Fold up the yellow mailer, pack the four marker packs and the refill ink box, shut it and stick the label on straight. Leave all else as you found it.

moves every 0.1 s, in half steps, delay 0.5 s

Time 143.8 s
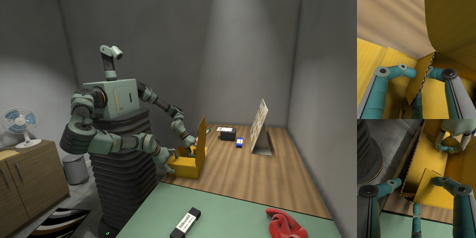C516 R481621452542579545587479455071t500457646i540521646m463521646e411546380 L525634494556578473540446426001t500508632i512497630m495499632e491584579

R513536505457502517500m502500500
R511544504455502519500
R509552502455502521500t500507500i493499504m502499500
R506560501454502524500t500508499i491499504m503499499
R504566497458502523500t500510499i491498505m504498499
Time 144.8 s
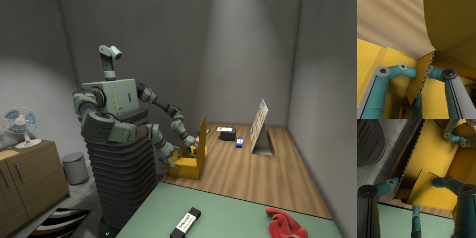C516 R485621452537591520589472463071t500453646i540520638m466519646e428540388 L525634494557578474541446426001t500508632i512498631m495499632e491584579

Ri485492497m514493495
Rt500505498i494498499
Ri498500500m513493496
Ri499501501
Rt500503499i499502500m511493497
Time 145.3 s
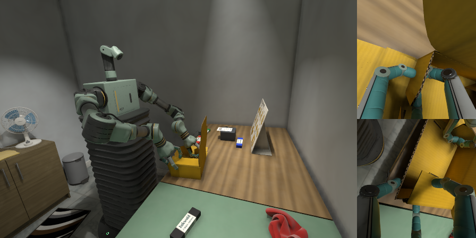C516 R486621452538590520588471463056t500464644i531517644m469517645e427540387 L527634494557578474541446427000t500507632i512497631m495499632e491584580

Rt500501500i502504501m507494498 L494502499
Rt500497501i506506502m503496500
L495498497
Rm502498500
R498500502i501500500 L495496497i478510482
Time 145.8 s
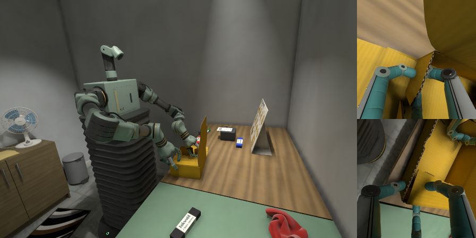C516 R486621452536591518589472463048t500466643i525514643m470517644e429540388 L527634494557578474541445427000t500507632i512497631m495499632e491584580

Rt500501499i500498500m501501500
hold
hold
Rm502501500
hold
